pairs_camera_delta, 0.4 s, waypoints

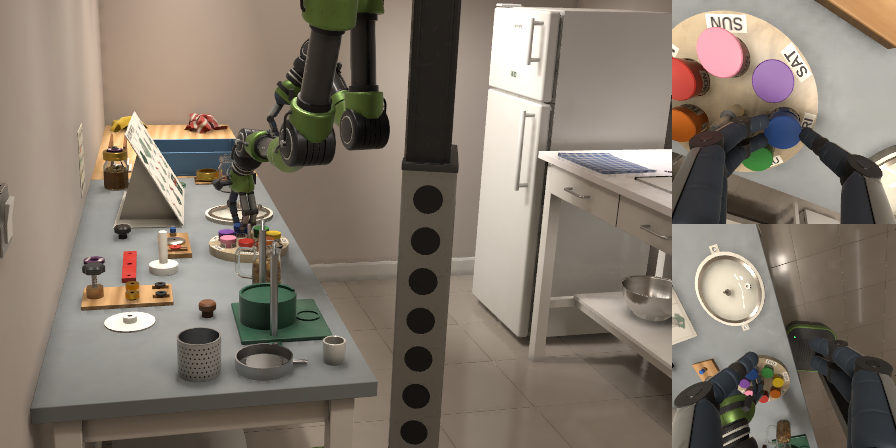R -127 -249 2298, -3 96 27, 100 1 6, 56, tips 0 -37 145, 12 36 147, -12 36 146. L -251 -3 2175, -3 96 27, -57 -24 79, 32, tips 0 25 145, 12 -24 146, -12 -24 146. Base. Camera 665, 3 -96 -28

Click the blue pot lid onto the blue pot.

R: position x=+0 y=+0 z=+0 grip=+1 thumb thumb_x=+0 thumb_y=+1 thumb_z=+0 index index_x=+0 index_y=+0 index_z=+0 middle middle_x=+0 middle_y=+0 middle_z=+1 | L: position x=+0 y=+7 z=+2 grip=-15 thumb thumb_x=+0 thumb_y=-23 thumb_z=-9 index index_x=+0 index_y=+19 index_z=-6 middle middle_x=+0 middle_y=+19 middle_z=-6
